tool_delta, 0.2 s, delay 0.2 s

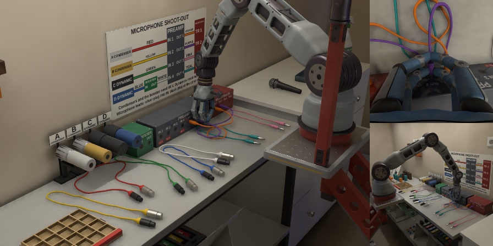R 75 814 1855, -5 99 -10, -64 -11 -76, 0, tips 19 -6 144, 18 4 143, -18 9 145, -18 -12 146. Base. Camera 866, 0 41 91, 100 0 0

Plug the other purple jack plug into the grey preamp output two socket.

R487500500500499500500t500503499i500496499m500491496r500511495 B500500500
